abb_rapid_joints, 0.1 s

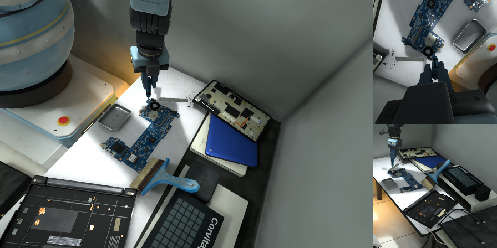R joints 19 73 24 125 58 -26 -20, 569 46 144, -3 3 -100, -71 -70 0, 17. Camera 796 -333 595, -11 56 -82, 89 43 17
MoveAbsJ [19.4,72.9,24.1,125.5,57.6,-25.9,-20.3], vmax, fine, tool0;
g_MoveTo 17.0;

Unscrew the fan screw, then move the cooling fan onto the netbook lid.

MoveAbsJ [25.1,75.7,29.1,125.9,58.6,-31.3,-7.8], vmax, fine, tool0;
g_MoveTo 0.0;
